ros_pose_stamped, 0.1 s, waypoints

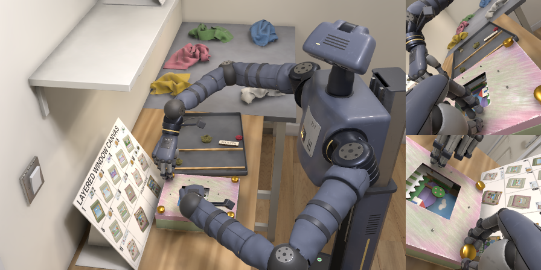R 546 -132 84, 0 0 -100, 42 91 0, 18, tips 15 29 124, 24 62 126, 7 62 125, -10 41 57, -22 41 51. L 469 54 86, -1 -27 -96, 8 96 -27, 3, tips 15 -38 124, 23 -57 126, 6 -56 126, -10 -40 67, -22 -39 60. Base. Camera 554 1149 1165, -8 -81 -59, -99 11 -2
right_pose: {position: {x: 0.5458, y: -0.1315, z: 0.0837}, orientation: {x: 0.212, y: 0.977, z: 0.001, w: 0.002}}
right_gripper: {position: 0.0179}
right_thumb: {thumb_x: 0.0148, thumb_y: 0.0293, thumb_z: 0.1240}
right_index: {index_x: 0.0241, index_y: 0.0624, index_z: 0.1255}
right_middle: {middle_x: 0.0066, middle_y: 0.0621, middle_z: 0.1248}
right_ring: {ring_x: -0.0096, ring_y: 0.0409, ring_z: 0.0570}
right_little: {little_x: -0.0216, little_y: 0.0410, little_z: 0.0515}
left_pose: {position: {x: 0.4690, y: 0.0545, z: 0.0856}, orientation: {x: -0.041, y: -0.990, z: 0.135, w: 0.001}}
left_gripper: {position: 0.0031}
left_thumb: {thumb_x: 0.0149, thumb_y: -0.0383, thumb_z: 0.1236}
left_index: {index_x: 0.0233, index_y: -0.0566, index_z: 0.1256}
left_middle: {middle_x: 0.0063, middle_y: -0.0562, middle_z: 0.1256}
left_ring: {ring_x: -0.0098, ring_y: -0.0402, ring_z: 0.0665}
left_little: {little_x: -0.0216, little_y: -0.0394, little_z: 0.0596}
base: {forward: 0.0000, left: 0.0000, turn_left: 0.000}

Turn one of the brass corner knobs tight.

right_pose: {position: {x: 0.5470, y: -0.1298, z: 0.0830}, orientation: {x: 0.350, y: 0.937, z: 0.000, w: 0.002}}
right_gripper: {position: 0.0039}
right_thumb: {thumb_x: 0.0169, thumb_y: 0.0406, thumb_z: 0.1209}
right_index: {index_x: 0.0228, index_y: 0.0566, index_z: 0.1239}
right_middle: {middle_x: 0.0064, middle_y: 0.0589, middle_z: 0.1233}
right_ring: {ring_x: -0.0106, ring_y: 0.0419, ring_z: 0.0561}
right_little: {little_x: -0.0214, little_y: 0.0415, little_z: 0.0509}
left_pose: {position: {x: 0.4681, y: 0.0568, z: 0.0704}, orientation: {x: -0.040, y: -0.991, z: 0.128, w: 0.008}}
left_gripper: {position: 0.0254}
left_thumb: {thumb_x: 0.0142, thumb_y: -0.0158, thumb_z: 0.1277}
left_index: {index_x: 0.0229, index_y: -0.0561, index_z: 0.1254}
left_ring: {ring_x: -0.0099, ring_y: -0.0402, ring_z: 0.0669}
left_little: {little_x: -0.0212, little_y: -0.0396, little_z: 0.0597}
base: {forward: 0.0000, left: 0.0000, turn_left: 0.001}
